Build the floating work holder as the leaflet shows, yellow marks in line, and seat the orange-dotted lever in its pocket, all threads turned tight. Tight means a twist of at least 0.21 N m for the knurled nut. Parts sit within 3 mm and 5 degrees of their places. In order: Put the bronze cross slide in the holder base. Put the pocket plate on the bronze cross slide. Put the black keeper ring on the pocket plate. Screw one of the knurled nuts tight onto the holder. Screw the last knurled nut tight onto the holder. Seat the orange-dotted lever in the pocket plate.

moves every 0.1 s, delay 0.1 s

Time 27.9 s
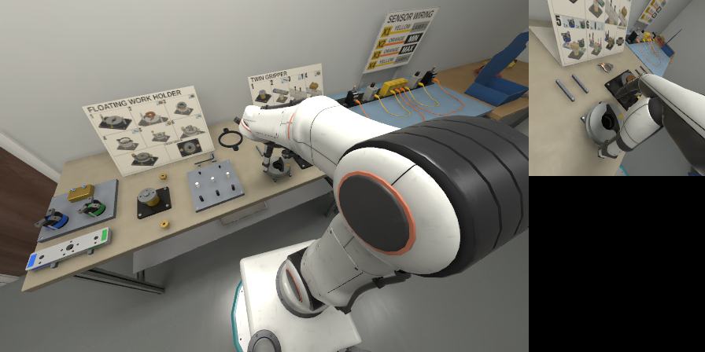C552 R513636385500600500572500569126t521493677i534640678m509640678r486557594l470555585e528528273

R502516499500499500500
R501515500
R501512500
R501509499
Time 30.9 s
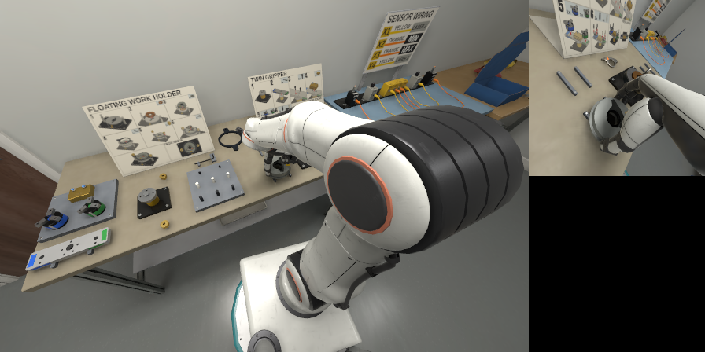C552 R514645385500600500571500570101t521504677i534627678m509626678r486558586l470557577e527528277

Rr499501496l500501497
R500494500
R501483500500501500500r500501497l500501497
R504471503500506500500
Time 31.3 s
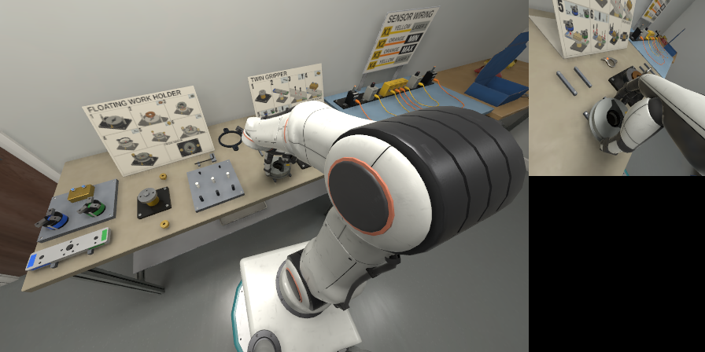C552 R514644385500600500572500570101t521504677i534626678m509626678r486559582l470559574e527528276

R510463506500512500500r500502498
R514462509500516500500
R517464510500518500500
R520471513500519500500
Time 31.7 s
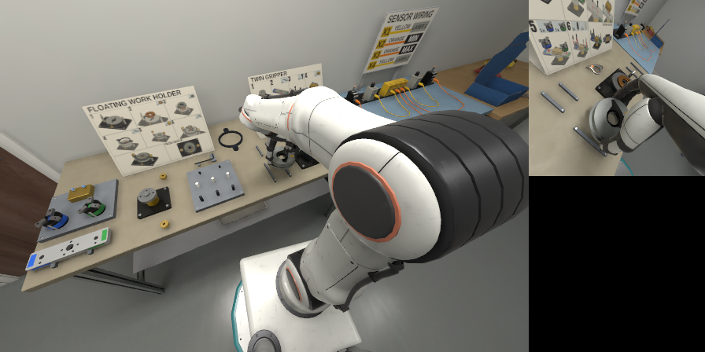C552 R518629388500600500583500555101t521504677i534626678m509626678r486560580l469559572e528528275

R525480516500519500500
R530489519500519500500
R533495520500519499500
R534498520500519499500
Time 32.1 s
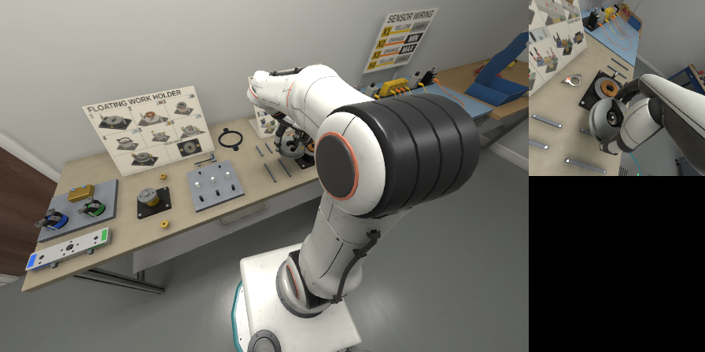C552 R529622395499600500596501529101t521504677i534626678m509626678r486560580l469559572e525528283

R536498521500519499500
R536498522500519499500
R535498521500519499500
R535498520500519499500
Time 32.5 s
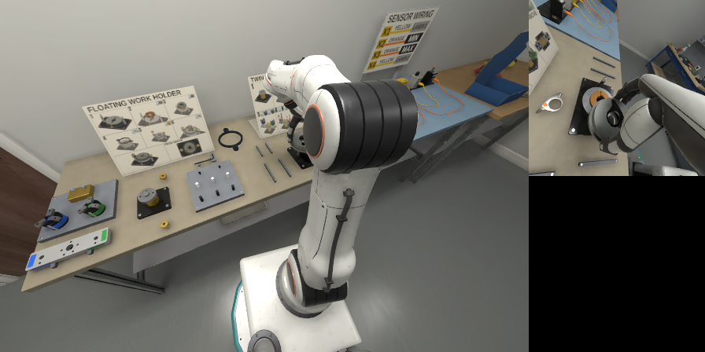C552 R542622403499600500600501504101t521504677i534626678m509626678r486560580l469559572e525531298

R535498520501519499500
R530503517501518499500
R522511512500516499500t500536498m500482498r499501499
R512517506500512500500
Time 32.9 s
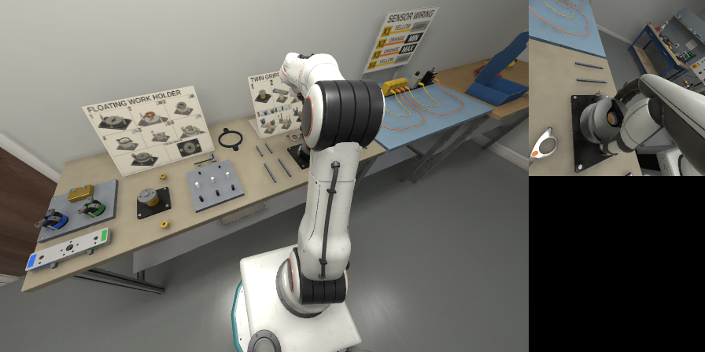C552 R557624412500600500596500472101t521504677i534626678m509626678r486560580l469559572e527538314

R504518502
R500513499501501499500
hold
R500499499
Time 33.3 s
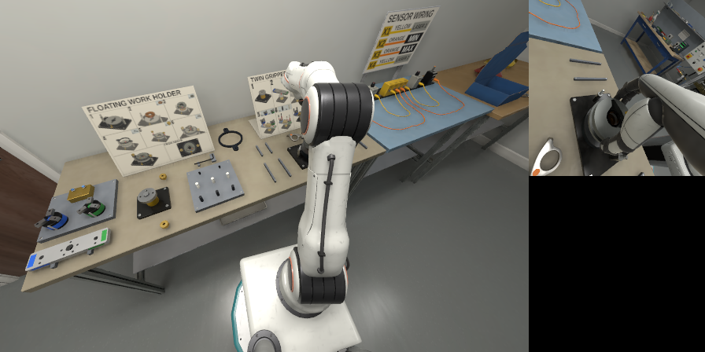C552 R559632413500600500593500465101t521504677i534626678m509626678r485561579l469559572e528542321

hold
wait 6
R499497498
hold
R500497499
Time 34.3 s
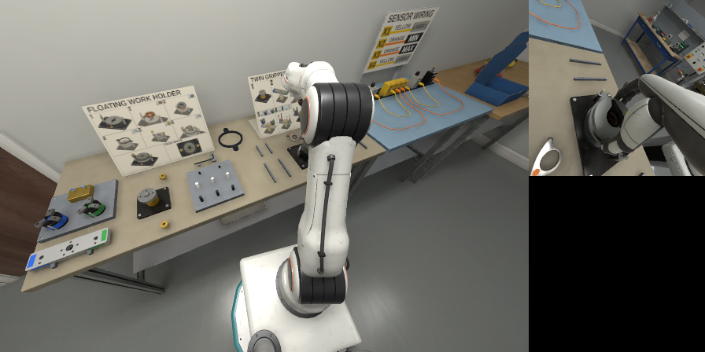C552 R559631413500600500594500465101t520504677i534626678m509626678r485561579l469559572e528542321

Rt502536498i498482500
R500497499
hold
R499499499
R499502499501501501500
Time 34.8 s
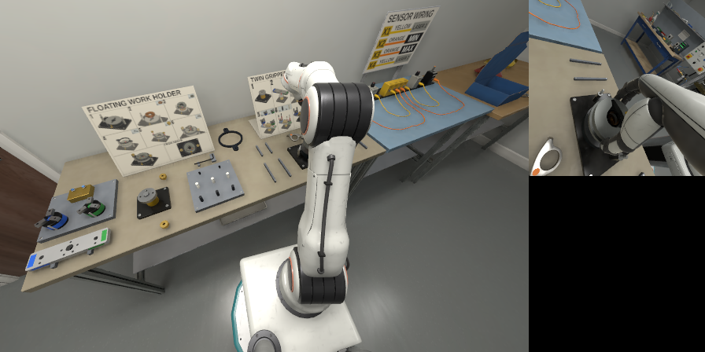C552 R559631413500600500594500465101t521504677i533626678m509626678r485561579l469559572e528542321

R499503498
R500503498
R500502499
R500503499
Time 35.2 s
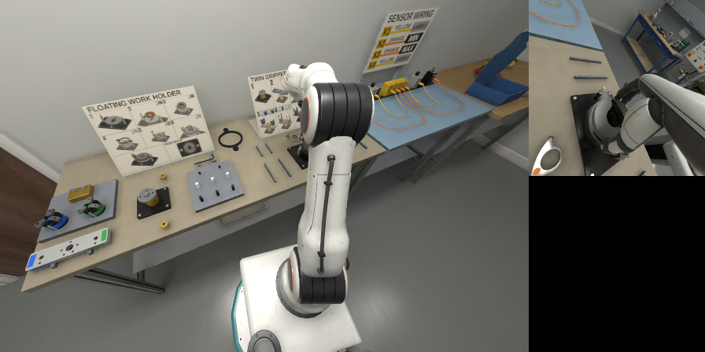C552 R559633413500600501593501464101t521504677i533626678m509626678r485561579l469559572e528542321

R500503499
R500503499
R500497499
hold
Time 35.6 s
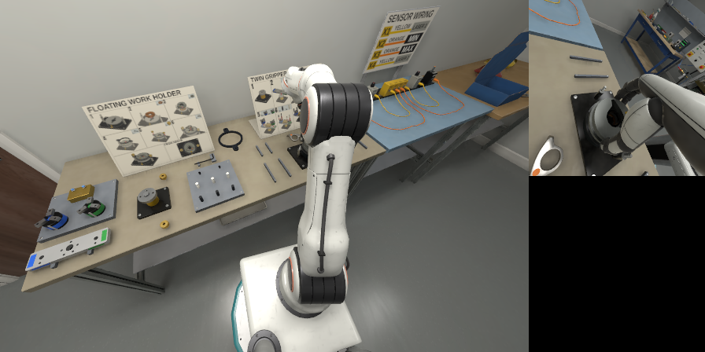C552 R559635413500600500593500464101t521504677i533627678m509626678r485561579l469559572e528542321

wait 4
R500499499t502532499i499483500m500483498
Rt501514500i499493500m500492499
Rt500499500i500501500m500501500
R500499499500500500500
Rt500499500i500502500m500502500
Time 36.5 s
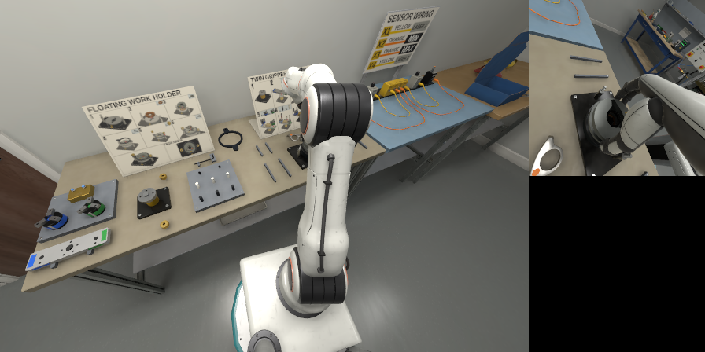C552 R559635413500600500593500464104t521502677i533628678m509627678r485561579l469559572e528542321

Rt500499500i500502500m500502500
Rt500498500i500503500m500503500
hold
Ri500503500m500504500r500499502l500499502
R498492499500499500500t501500500r501498506l500498505
R495483499500498500500r501498505l500498504
R481480500500494500500i500501500r501498509l501498507
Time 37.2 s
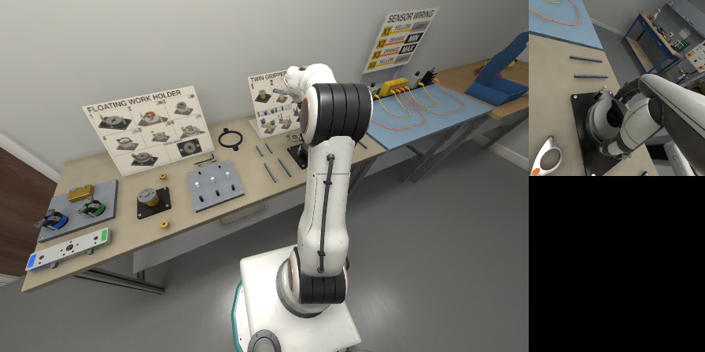C552 R559634413500600500593500465112t521499677i533632678m509633678r486560582l469558574e528542321

R464485501500488500500r500499507l501500505
R452487501500484500500r499499506l501500504
R447487501500482500500r499500503l500500502
R446487501500482500500r500500503l500500502
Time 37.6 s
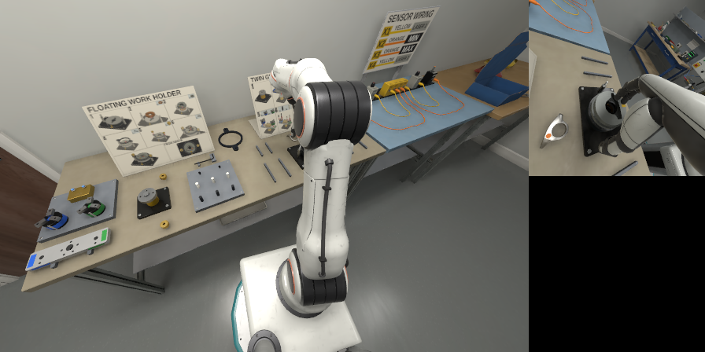C552 R545627414500600500598500480112t521500677i533633678m509633678r486558591l469557581e523539316

R448489501500483501500r500500502l500500502
R448488502500483501500
R448488502500483501500l501499501
R448493504500482501500l501499501
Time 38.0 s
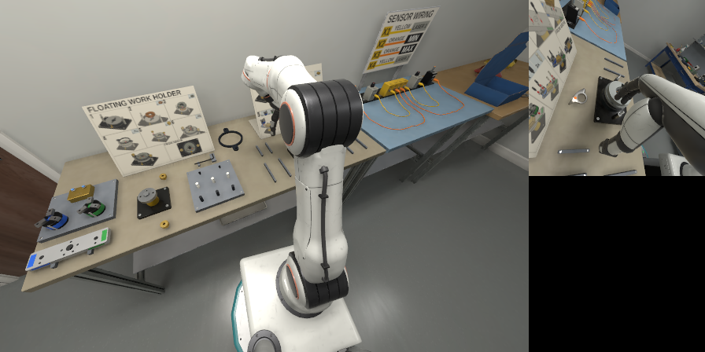C552 R522622415501600500600499506112t521500677i533633678m509633678r486557594l469557583e517537311

R448498508500481501500
R450505514500482501500
R452512518501482501500
R454516520501482502500
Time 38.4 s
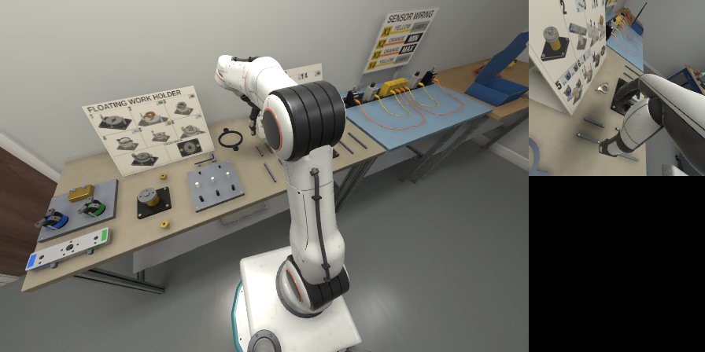C552 R500621419501600499594499533112t521500677i533633678m509633678r486557594l470556584e511538312

R454517520501482502500
R455516521501483502500
R455516521501483501500
R455517521501482501500
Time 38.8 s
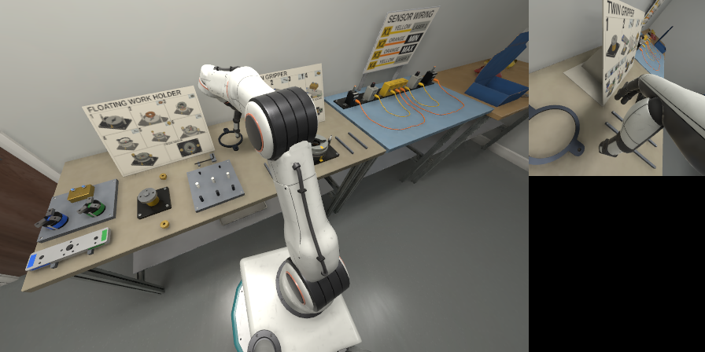C552 R482628427501600499584499554112t521500677i533633678m509633678r486557594l470556584e504544317

R456517520501482502500
R458517520501484502500
R462516518502486502500
R475517513502490502500
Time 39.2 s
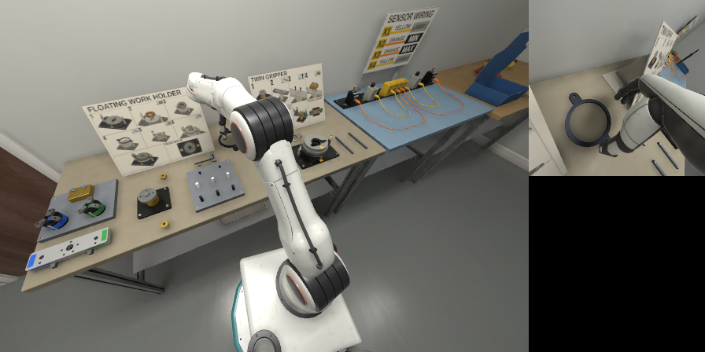C552 R460636437502600499565500576112t521500677i533633678m509633678r486557594l470556584e496551324

R490518506501495502500
R499513502
R502505500
hold
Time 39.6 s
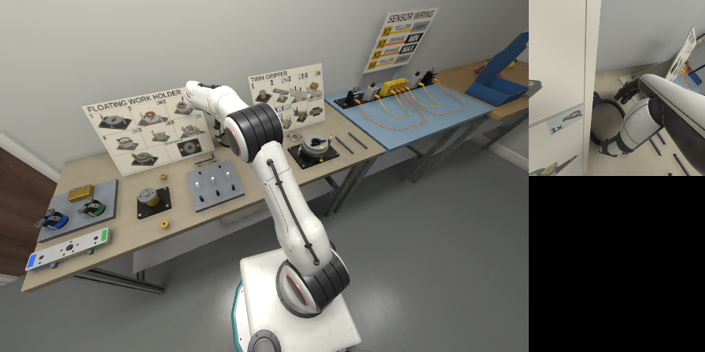C552 R452643440501600499557500582112t521500677i533633678m509633678r486557594l470556584e493556327

hold
hold
hold
hold
R503499500
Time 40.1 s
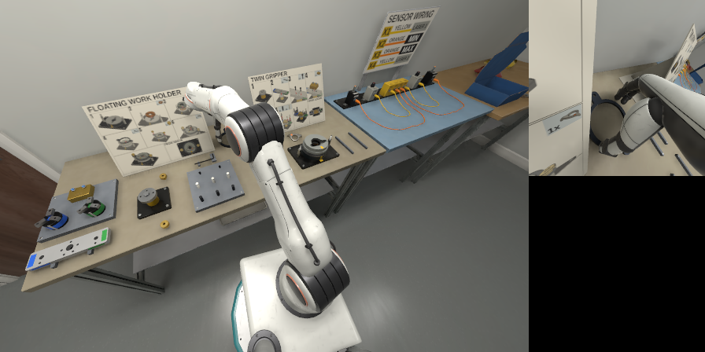C552 R453643440500600500557500582112t521500677i533633678m509633678r486557594l470556584e493555327

hold
hold
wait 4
R501500500
R501502500
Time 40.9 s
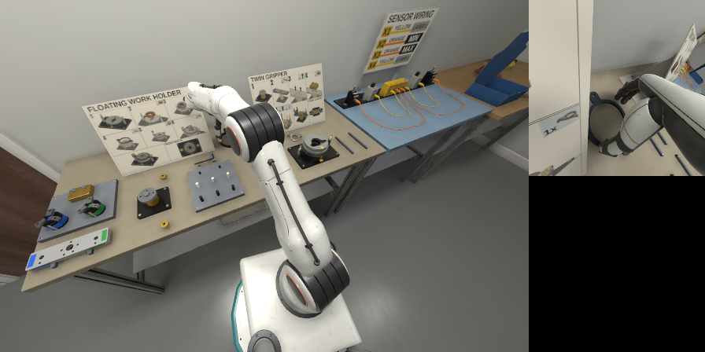C552 R453644441500600500557500582112t521500677i533633678m509633678r486557594l470556584e494555327

R502504499
R502505499
R502505499
R502505499500499500500
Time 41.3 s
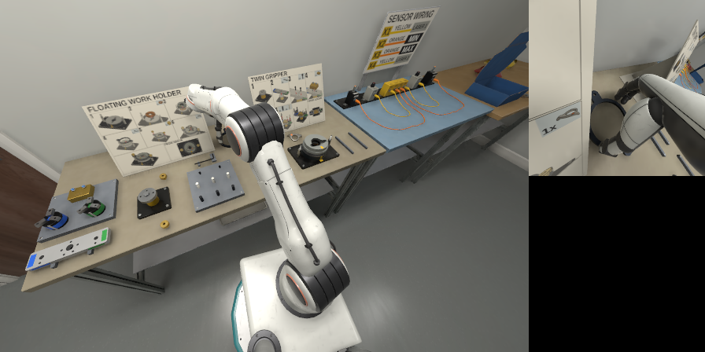C552 R453646441500600500557500582112t521500677i533633678m509633678r486557594l470556584e493555327

R502505499
R501504499
R501504499
R501504499
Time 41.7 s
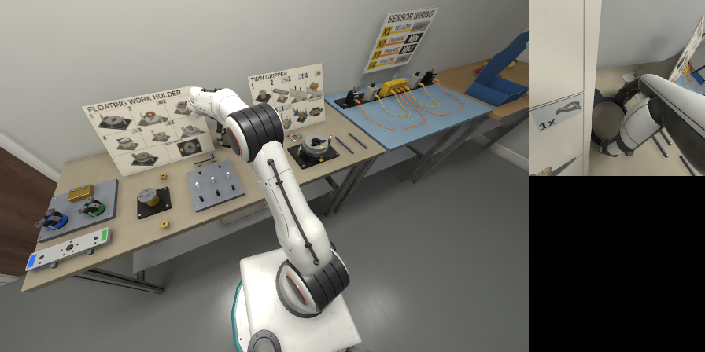C552 R453648441500600500557500582112t521500677i533633678m509633678r486557594l470556584e493556327

R501505499
R501498499
R501498499
Rm501500500
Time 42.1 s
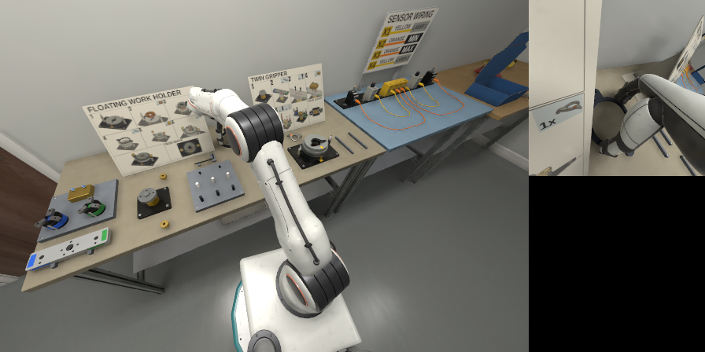C552 R453648441500600500557500582113t521499677i533634678m509634678r486557594l470556584e493556327

hold
hold
hold
R502491498
R503483495m499500500
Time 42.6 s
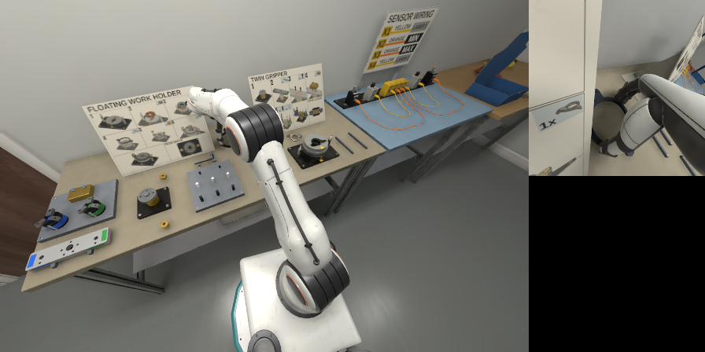C552 R453648441500600500557500582113t521499677i533634678m509634678r486557594l470556584e493556327

R506478484
R509479473
R512478466
R512479464
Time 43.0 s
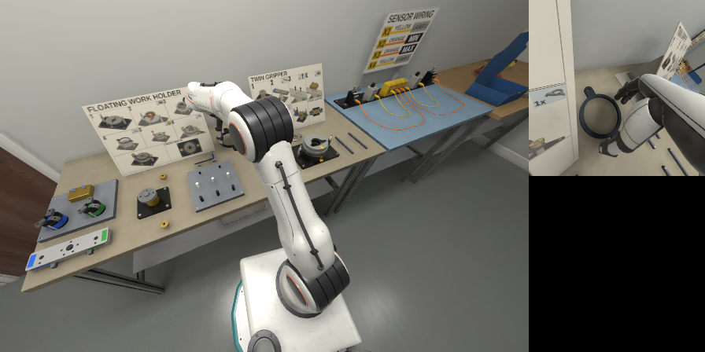C552 R456639432500600500557500582113t521500677i533634678m508634678r486557594l470556584e497549321

R512481466
R511483471
R508487479
R505491485
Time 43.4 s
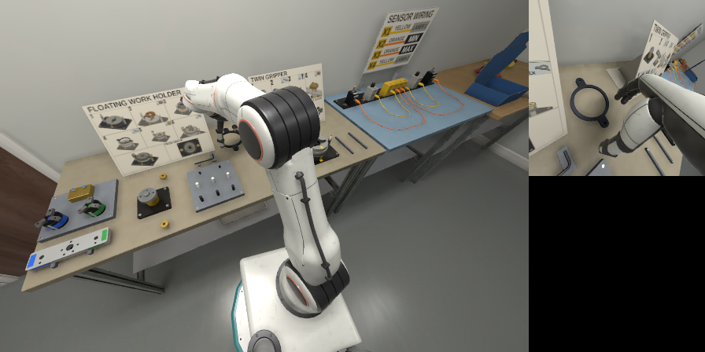C552 R460633420500600501557500582113t521500677i533634678m508634678r486557594l470556584e503539309

R503496493
R502498498
hold
R501499499
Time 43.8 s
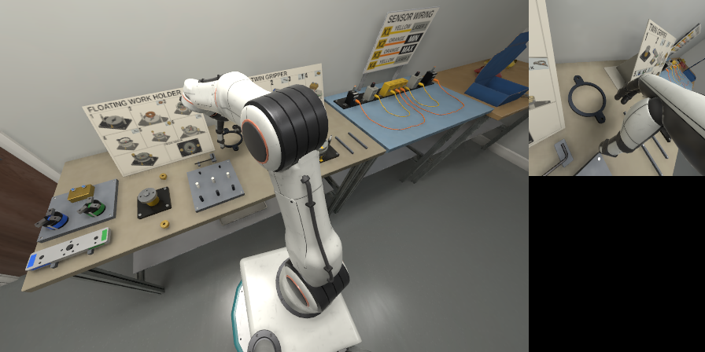C552 R461631417500600500557500582113t521500677i533634678m508634678r486557594l470556584e505537306

hold
hold
hold
R501499498
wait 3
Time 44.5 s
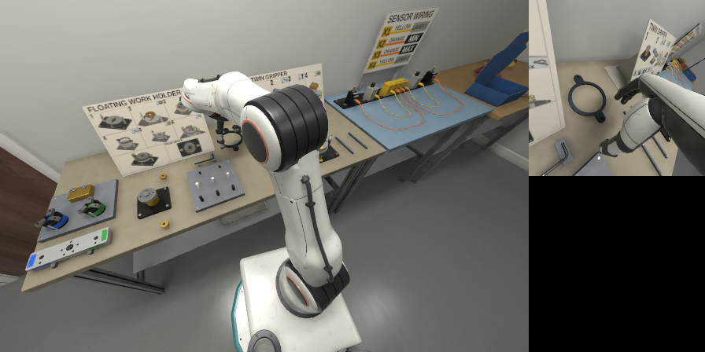C552 R461631416500600500557500582113t521500677i533634678m508634678r486557594l470556584e505537306

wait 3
R498504508
R495510518
R492517528
R490520534
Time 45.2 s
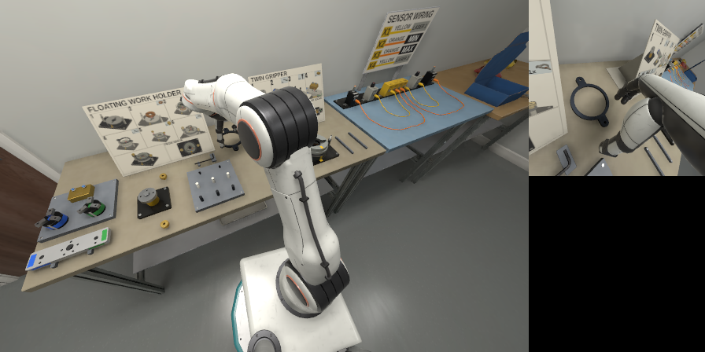C552 R460634422500600499557500582113t521500677i533634678m508634678r486557594l470556584e503540310

R489521536
R490519534
R493515527
R496510518
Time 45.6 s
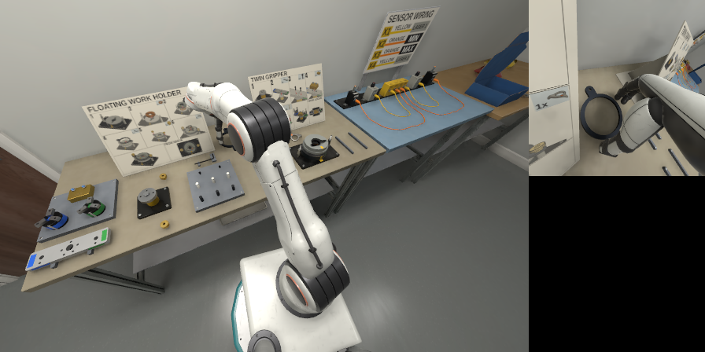C552 R455643437501600498557501582113t521500677i533634678m508634678r486557594l470556584e496551323

R498503508
R500499502
R501498500
hold
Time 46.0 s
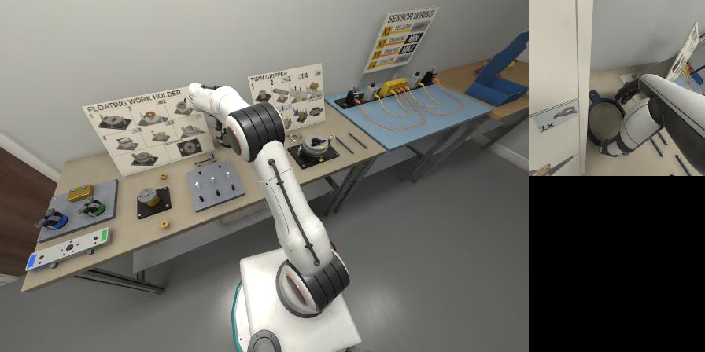C552 R454645440500600499557501582113t521500677i533634678m508634678r486557594l470556584e494555327

R501499499501500500500
hold
hold
R501499500
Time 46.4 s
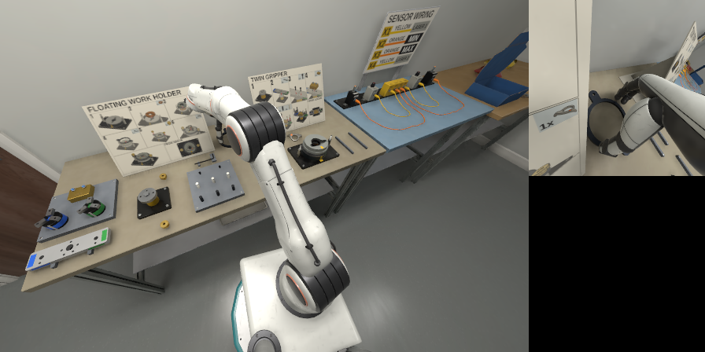C552 R454645440500600500557500582113t521500677i533634678m508634678r486557594l470556584e494555326

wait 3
R501500499
R501502500
R500504500
R500505500
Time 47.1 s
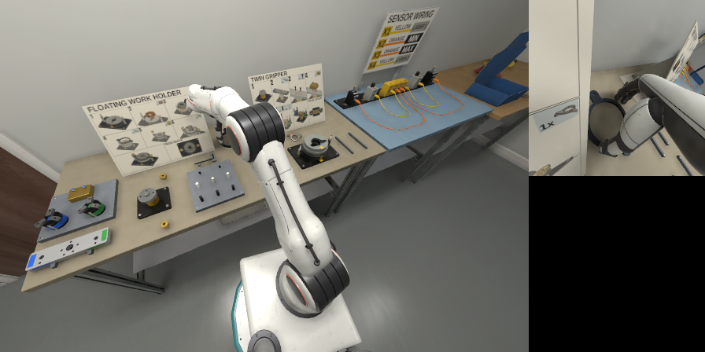C552 R454646440500600500557500582113t521500677i533634678m508634678r486557594l470556584e494555327

R501505500
R501505500
R501505499
R501504499
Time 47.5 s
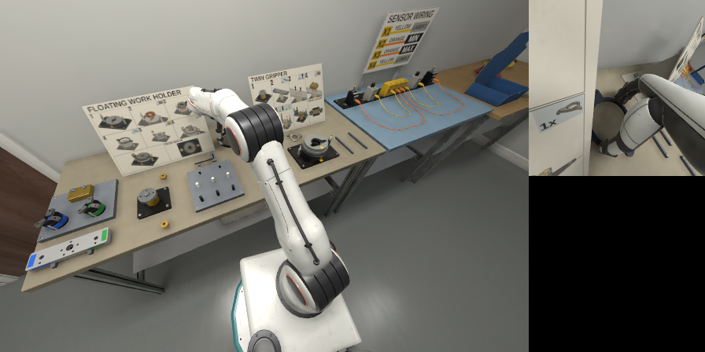C552 R453648441500600500557500582113t521500677i533634678m508634678r486557594l470556584e493556327

R501499499m501500500
hold
hold
Rt500499500
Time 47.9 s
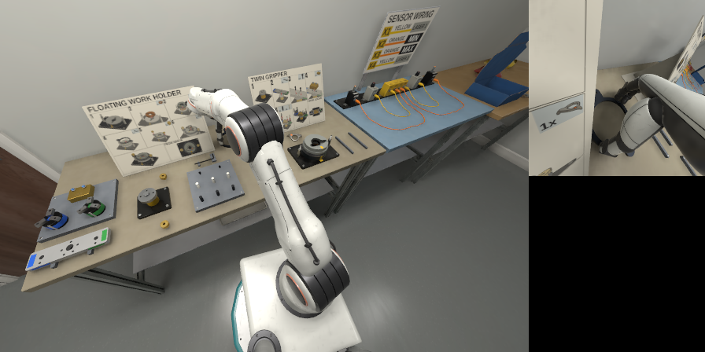C552 R453648441500600500557500582113t521499677i533634678m509634678r486557594l470556584e493556327

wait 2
R502491498
R503483494
R506478484
R509479474
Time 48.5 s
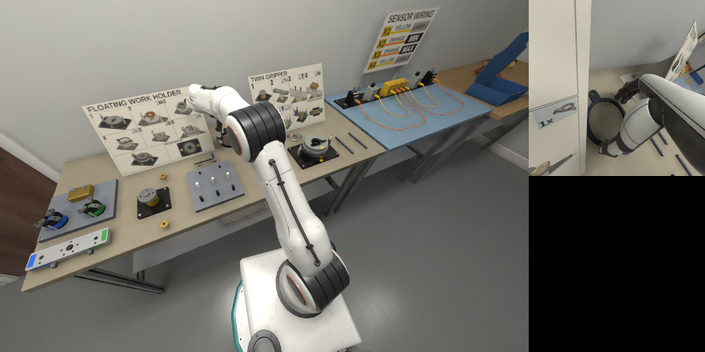C552 R454644439500600500557500582114t521499677i533634678m509634678r486557594l470556584e494554326

R512478466t500501500
R513478463
R512481467
R511484472
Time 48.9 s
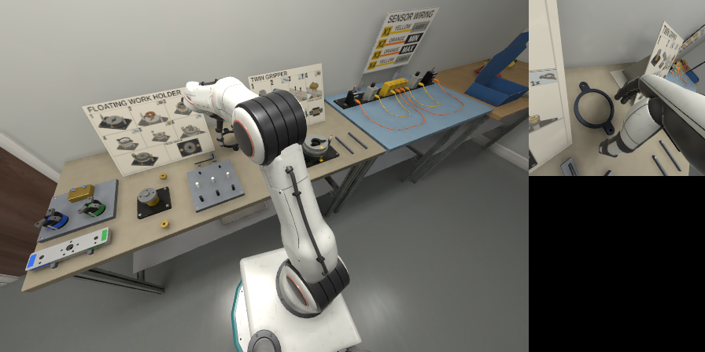C552 R459635425500600501557499582113t521500677i533634678m509634678r486557594l470556584e500543314

R508487478
R505490485
R503495492
hold
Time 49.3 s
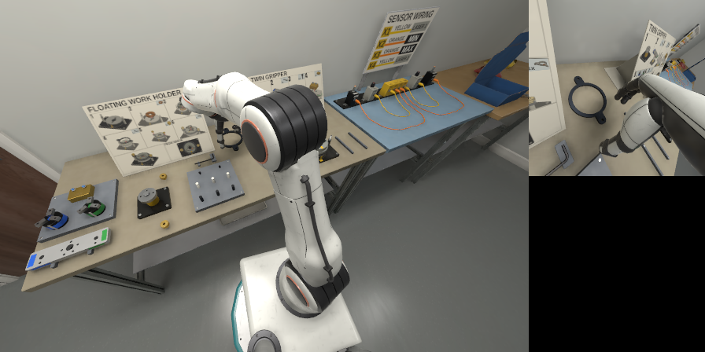C552 R461631417500600501557499582113t521500677i533634678m509634678r486557594l470556584e505538306

hold
hold
hold
hold
hold
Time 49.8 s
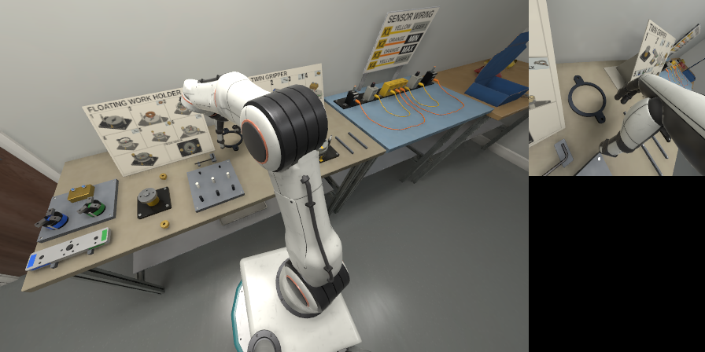C552 R461631417500600500557500582113t521500677i533634678m509634678r486557594l470556584e505538306

R499504508
R495510518
R492517528
R490520534
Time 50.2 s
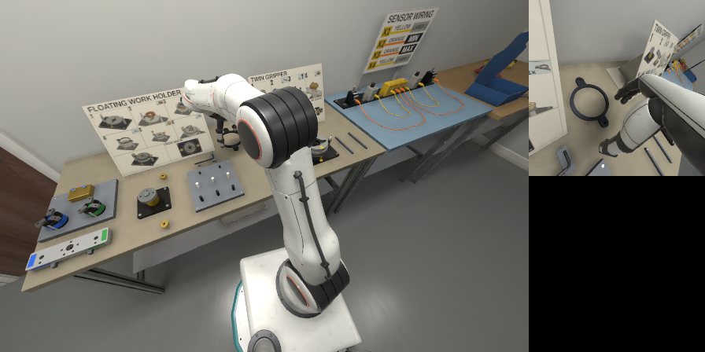C552 R460634422501600500557500582113t521500677i533634678m509634678r486557594l470556584e503540310

R489521536
R490519534
R493515526
R495510517
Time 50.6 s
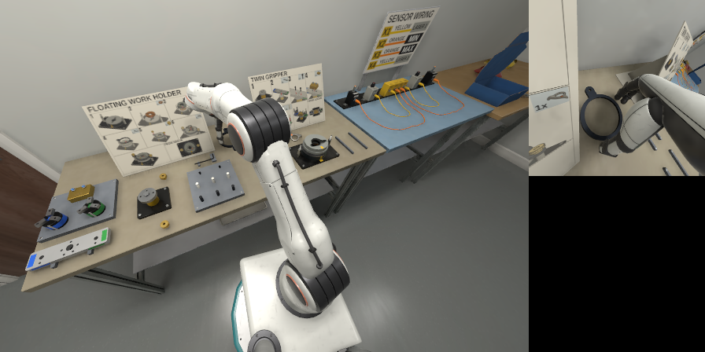C552 R455643437501600499557500582113t521500677i533634678m509634678r486557594l470556584e496551323

R498503509
hold
R501498500
hold
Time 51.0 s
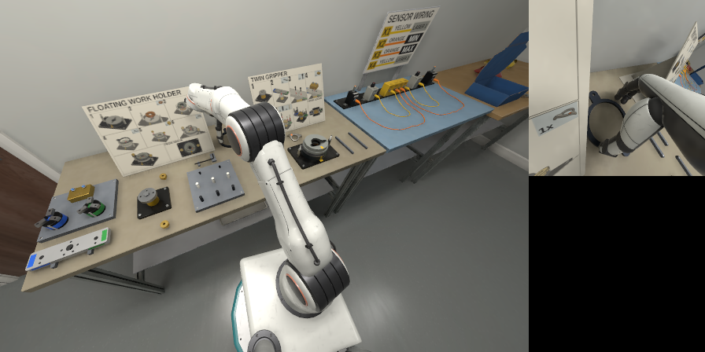C552 R454645441501600500557500582113t521500677i533634678m509634678r486557594l470556584e494555327

hold
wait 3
R501500499
R501503499
R500504499
